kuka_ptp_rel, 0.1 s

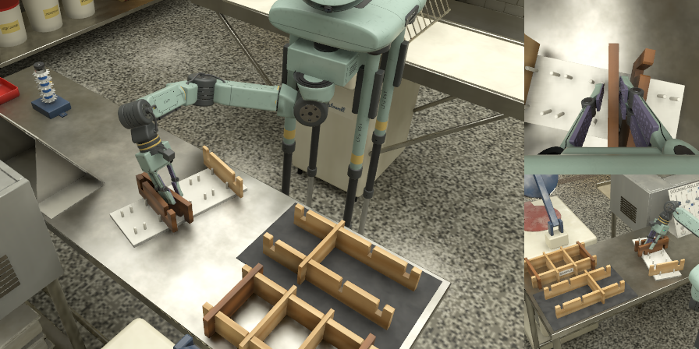R joints 69 94 -71 82 -64 97 -61, 746 -164 934, 8 45 -89, 99 -17 0, 25. Torso joints 583. Base. Camera 1515 583 1921, -65 -39 -66, -52 85 1

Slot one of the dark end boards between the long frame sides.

PTP_REL {A1 0.08, A2 -0.06, A3 0.06, A4 0.06, A5 -0.01, A6 -0.07, A7 -0.04}
GRIP(0.3)
